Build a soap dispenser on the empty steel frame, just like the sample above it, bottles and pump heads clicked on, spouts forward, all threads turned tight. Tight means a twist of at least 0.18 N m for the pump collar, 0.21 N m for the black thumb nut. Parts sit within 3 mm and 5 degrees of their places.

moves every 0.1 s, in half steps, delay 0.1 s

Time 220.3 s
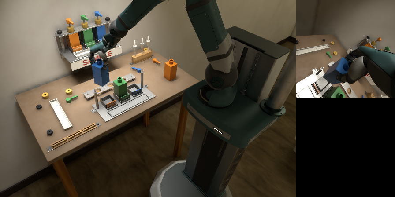C543 R444657475498600496415500553047t515516624i522578625m504579625e532548434

hold
hold
hold
hold
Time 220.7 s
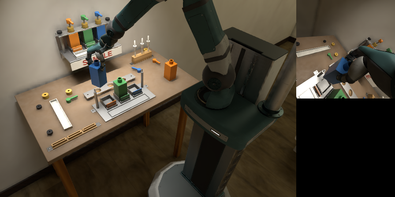C543 R442657474497600495415500553047t515516624i522578625m504579625e530548432

hold
R515488516500504500500
R534478535500510500500
R554484551500514500500
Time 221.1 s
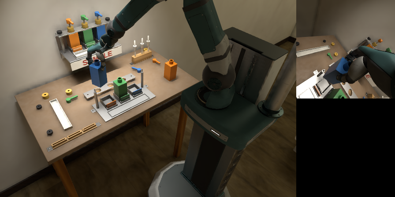C543 R443656475497600496416500554047t515516624i522578625m504579625e531547432

R569494563502516499500
R577500565502518499500
R581502564501520497500
R585502562501520497500
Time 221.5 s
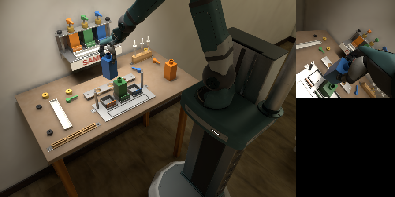C543 R457654487497600496423500564047t515516624i522578625m504579625e537545433

R587508558502520499500
R583526552502518499500t505540486m500485496
R573548544501516497500
R553572530501512497500
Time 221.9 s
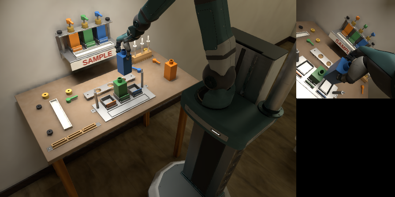C543 R474656498497600497433500575047t515516624i522578625m504579625e543544435

R533586519
R518588510502502499500
R508582505
R503566501
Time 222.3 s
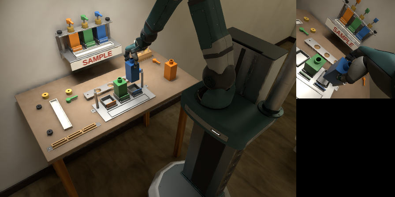C543 R482674503498600497438501578047t516516624i522578625m504579625e537549445

R500548500
R502530499
R502518499
R500508500
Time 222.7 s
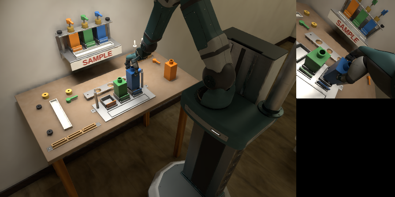C543 R482685503498600498438501578047t516516624i522578625m504579625e532555452

R500504500
hold
hold
hold
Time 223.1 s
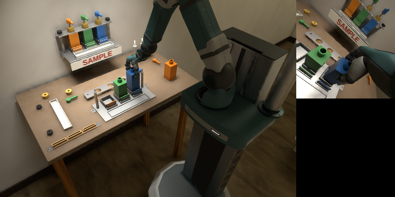C543 R482686503498600498438501578047t516516624i522578625m504579625e531556453

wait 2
R500516500
R500532500
R502542499500502500500
R501552502
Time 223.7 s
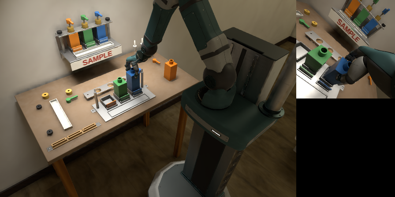C543 R482687503497600499438499578047t517514624i522576625m504576624e530557454

R498552504
R500528500500500500500
R503530501
R503536501
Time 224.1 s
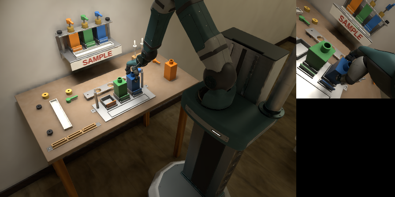C543 R482694502497600499438499578047t517513624i522575625m504576624e527561457

R503536501
R503528501
R503516501
R501506502
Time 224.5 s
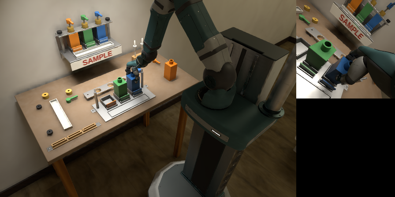C543 R482695502497600498438499578047t517513624i521575625m504576624e526562458

R501498502
R501494502
hold
hold
hold
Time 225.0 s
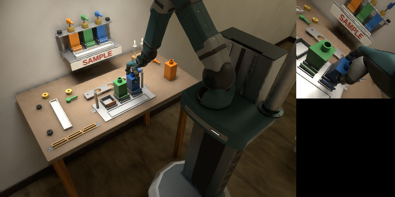C543 R482695502497600498438500578047t517513624i521576625m504576625e527561457

Rt501523497i499487498m500494499
R499498503t500499500i500499500m500499500
Rt500498500i500502500m500502500
Rt500497499i500504500m500504500
Rt499492499i500511500m500511500
R500494500t499482499i500520500m500520500
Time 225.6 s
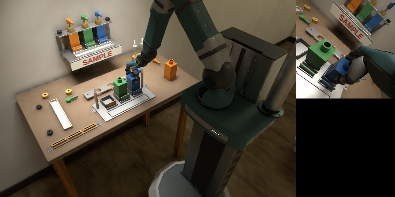C543 R482694503497600498438500578053t517510624i521578625m504578625e527561457

R496472490498500501500t498485500i500515500m500515500
R490448480498500504500t499493500
R487446473498500504500t499501501m500502500
R486460471498500504500
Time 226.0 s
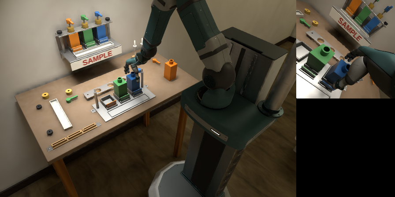C543 R481689501496600497438500578087t515494624i522596625m504596625e529557453

R489484479497500502500
R491500487t500501500
Rt500501500
R499502498
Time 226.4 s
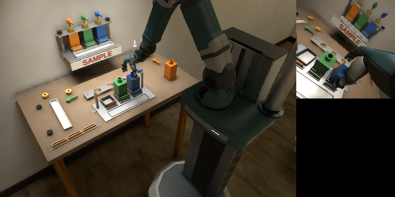C543 R479684496494600495438500578085t515496625i522596625m504596625e531553449

hold
hold
B498500500
B490500500
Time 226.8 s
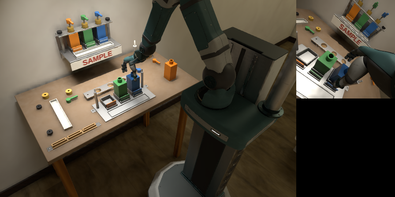C543 R479684496494600495438500578084t515497624i522596625m504596625e531554449

B478500500
B467500500
B457500500
B449500500
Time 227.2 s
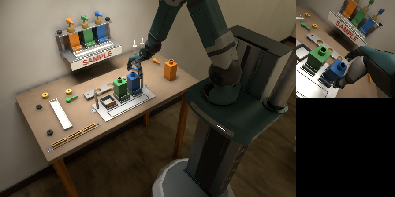C543 R487684503494600495438500578084t515497624i522596625m504596625e537554454

B442500500
R503500501 B438500500
B434500500
B433500500
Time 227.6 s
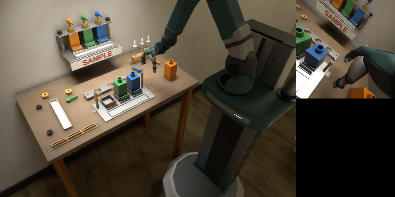C543 R507684518494600495438500578084t515497624i522596625m504596625e556554469

B435500500
B439500500
B444500500
B451500500
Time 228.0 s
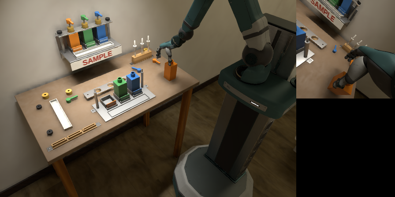C543 R529684535494600495438500578084t515497624i522596625m504596625e579554486

B459500500
B470500500
B481500500
hold
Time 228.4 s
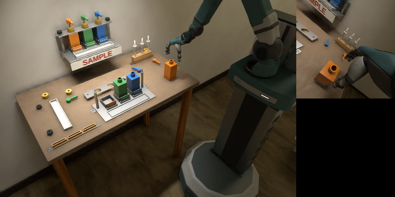C543 R542684545494600495438500578084t515497624i521596625m504596625e593554497

hold
hold
hold
hold
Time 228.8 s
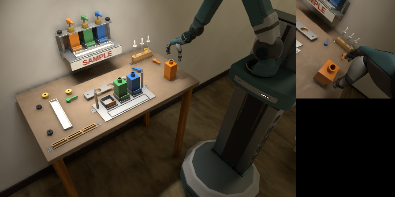C543 R542684545494600495438500578084t515497624i521596625m504596625e594554498

hold
hold
hold
hold
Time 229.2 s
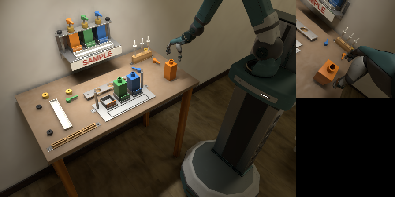C543 R542684545494600495438500578084t515497624i521596625m504596625e594554498

R492508484499500503500
R483518470496500505500
R482520469496500505500
R487514475498500504500
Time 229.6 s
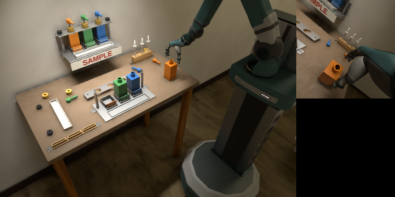C543 R540686541492600494438500578084t515497624i521596625m504596625e593555498

R491510482
R494506487498500501500
R496504493
R498502497
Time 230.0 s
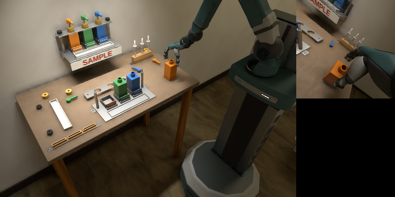C543 R538688538491599492438500578084t515497624i521596625m504596625e590556498

hold
hold
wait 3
R499516498t500505500i500494500m500495500
R499532498
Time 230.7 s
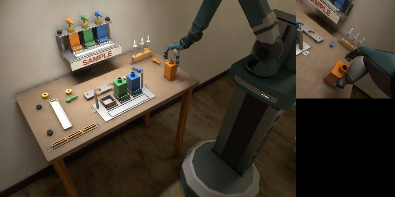C543 R538689538490599492438500578084t515497624i521596625m504596625e590556498

R499534498500500500500i500495500m500495500
R500526500t500504500i500494500m500495500
R502518499t500504500i500494500m500495500
R500514500t500504500i500494500m500495500
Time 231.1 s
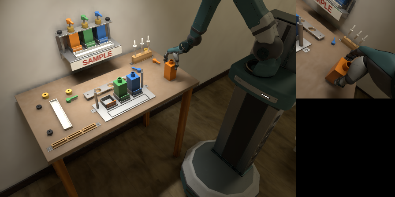C543 R538695538491599492438500578070t515503625i521587625m504589625e586560501

R500508500t500504500i500495500m500495500
Rt500504500i500495500m500495500
Rt500504500i500495500m500495500
Rt500504500i500495500m500495500
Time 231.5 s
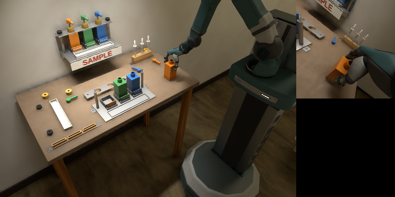C543 R538697537491599492438500578059t515508625i521581625m504583625e585562502

Rt500504500i500495500m500495500
Rt500504500i500495500m500495500
Rt500499500i499500500m500495500
Rt500499500i500501500m500495500
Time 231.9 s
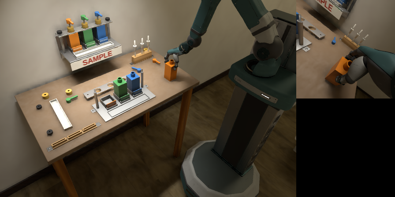C543 R538697538491599492438500578052t515510625i521577625m504578625e585562502

Rt501515499i500491499m500497499
Rt502532494i500481496m500493498
Rt503543488i499474493m500489496
Rm500487496
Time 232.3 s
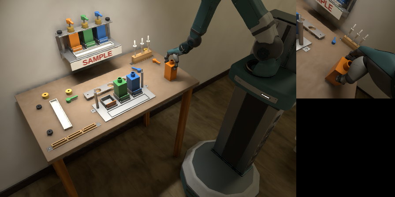C543 R538697537491599492438500578048t515513624i522576625m504577625e585562502

R500496500t504541488i499472492m500484496
R500472500
R500444500
R500422500
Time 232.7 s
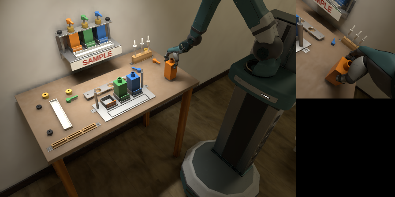C543 R538693538490599492438500578047t515513625i522575625m504576625e586560501

R499410503
R496404505
R497404507
R497410507500502500500
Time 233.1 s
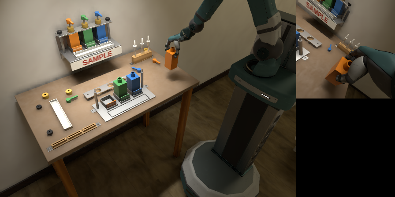C543 R538673538490599492438500578047t515513625i522575625m504576625e597549491

R495420508
R495438508
R497456507
R496478505
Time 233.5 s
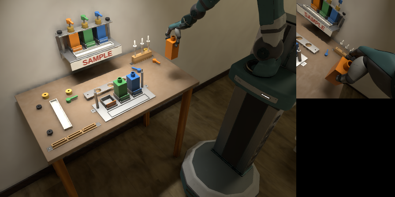C543 R537658540490599492438500579047t515513625i522575625m504576625e607543483

R498496504
hold
hold
hold
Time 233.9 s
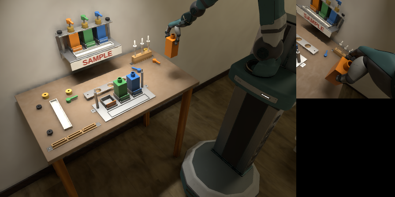C543 R537656541490599492438500579047t515513625i522575625m504576625e608542482

hold
B505500500
B513500500
B522500500
B531500500
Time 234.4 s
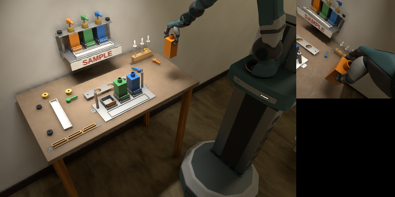C543 R534656538490599492438500579047t515513625i522575625m504576625e606542480

B540500500
B547500500
B554500500
B559500500
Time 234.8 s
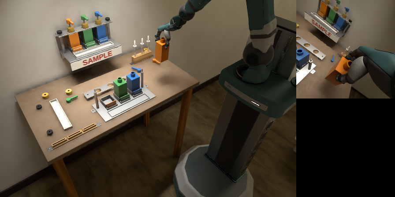C543 R519656527490599492438500579047t515513625i522575625m504576625e593542470

B563500500
B567500500
B569500500
B570500500
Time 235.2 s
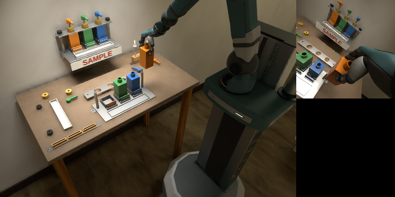C543 R497656510490599492438500579047t515513625i522575625m504576625e572542454

B569500500
B568500500
B564500501
B560500501
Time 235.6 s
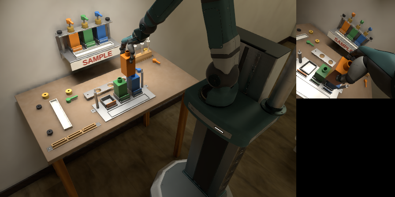C543 R474657492490599493438500579047t515513625i522575625m504576625e548542435

B554500500
B548500500
B541500500
B532500500
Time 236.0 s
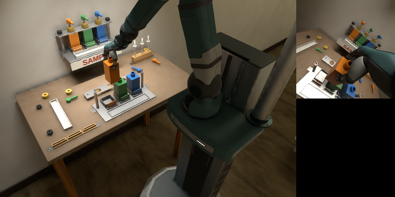C543 R456657478490599493438500579047t515513625i522575625m504576625e529542421

B523500500
B514500500
B506500500
hold
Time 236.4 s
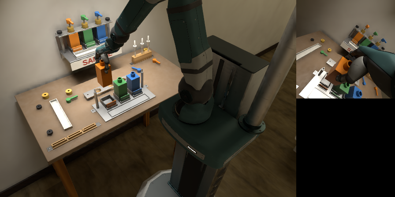C543 R449657472490599493438500579047t515513625i522575625m504576625e521542414

hold
hold
hold
R499526503
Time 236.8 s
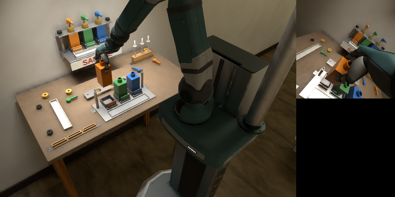C543 R449656472490599492438500579047t515513625i522575625m504576625e521542414

R498554508
R497574514500502500500
R497582514
R498582511500502500500
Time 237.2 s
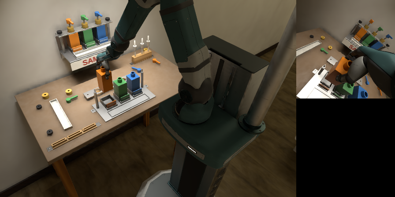C543 R449669474490599492439500579047t515513625i522575625m504576625e515546420

R499572510
R501554509500502500500
R500538504
R501526502
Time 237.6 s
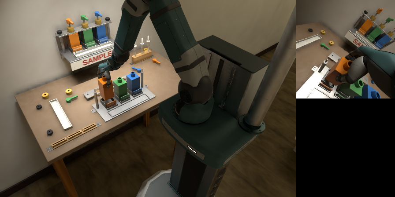C543 R448683476491599492440501580047t515513625i522575625m504576625e505554429

R501516502500500500500
hold
R498500501
R500500500
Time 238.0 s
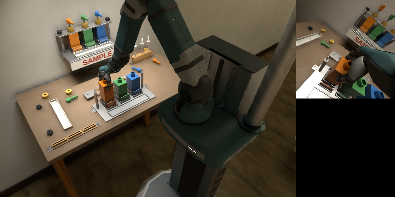C543 R448686477491599492440501580047t515513625i522575625m504576625e503556431

hold
hold
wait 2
R500516500
R498532501
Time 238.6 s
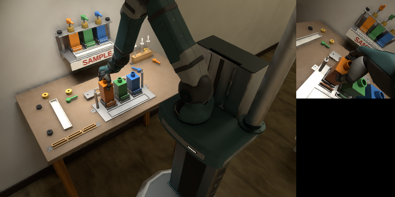C543 R448686477491599492440501580047t515513625i522575625m504576625e503556431

R498536501
R500532500
R502528499t503542487i498472492m501485495
R502524499
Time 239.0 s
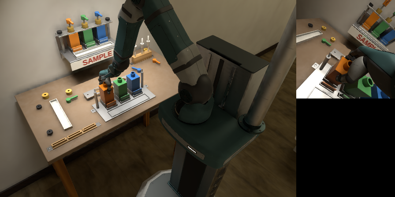C543 R448693477491599492440501580047t515513625i522575625m504576625e499561435

R502520499
R503526498
R503526498
R503522498
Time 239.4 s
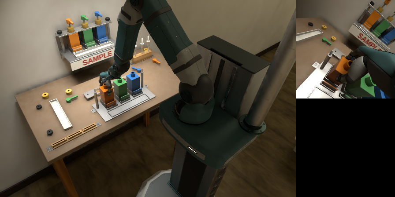C543 R448695477490599493440500580047t515512624i520574625m504575625e498563436

R502512499
R503502501
R503496501
R503492501
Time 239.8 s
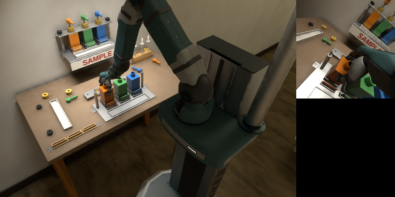C543 R448695477491599492440501580047t515512624i520575625m504575625e498562436

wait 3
R501494502t501522496i500486497m500493498
Rt500499500i500499500m500499500
Rt500498500i500502500m500502500
Rt500496500i500504500m500504500
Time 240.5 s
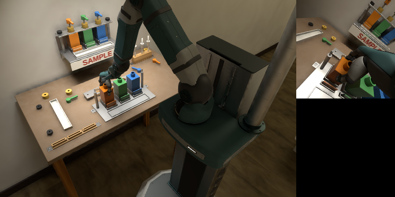C543 R448695477491599492440501580049t515511624i520575625m504576625e499562436

R502498499t500493500i500510500m500511500
R500496500t500488499i500516500m500515500
R499468506t500493500i501512500m500511500
R499438517502500499500t500498500i501505500
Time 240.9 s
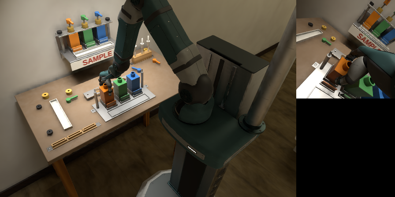C543 R448694477491599492440501580067t515504624i520586626m504586625e499561435

R497432544502500496500
R494440575505498492500t500502500
R491456598506498491500
R496474605507500493500
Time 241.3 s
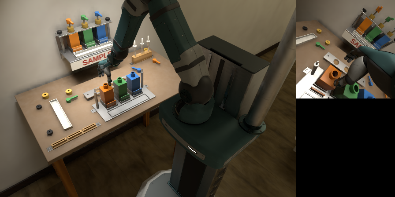C543 R447681486493600494440501580075t515501624i521591626m504591625e505556432

R503504600507500493500
R506534591507500493500
R506568565
R505592535503500498500
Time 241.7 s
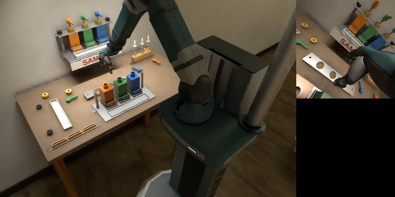C543 R447681507499600499439501579074t515502624i521591626m504591625e504562441

R505598511
R503592501
R502578499
R502562499
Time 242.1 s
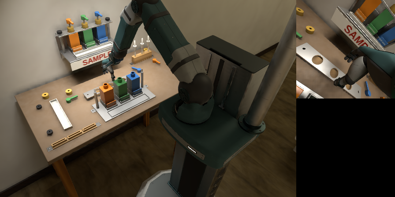C543 R448700512500600500439500579074t515502624i521591626m504591625e499576451

R500540500
R499524498
R501512497
R500504500
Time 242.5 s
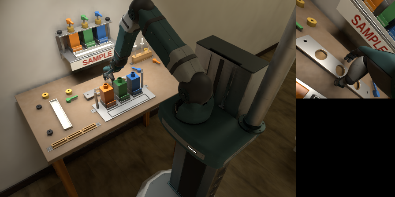C543 R448710512500600500439500579074t515502624i521591626m504591625e496583454

hold
R500500500
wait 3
R500510500t500506500i500497500m500495500
R502518499
